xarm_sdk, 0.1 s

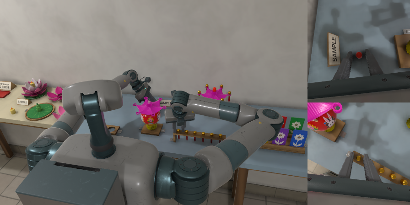R 566 -109 77, 39 13 -91, 32 -95 0, 30. L 787 54 17, 3 -55 -83, -100 -6 0, 39. Base. Camera -435 -322 928, 79 26 -56, 26 -96 -8
right.set_servo_cartesian([566.1, -109.4, 77.0, 179.8, -24.6, 18.8])
right.set_gripper_position(197)
left.set_servo_cartesian([787.3, 54.2, 16.8, 179.8, -33.5, -86.6])
left.set_gripper_position(262)
base.move(0.0, 0.0, 0.0)

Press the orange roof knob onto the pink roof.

right.set_servo_cartesian([566.1, -109.5, 76.9, 179.8, -24.6, 18.8])
right.set_gripper_position(193)
left.set_servo_cartesian([787.3, 54.2, 17.0, 179.8, -33.6, -86.6])
left.set_gripper_position(3)
base.move(0.1, -0.3, 0.0)
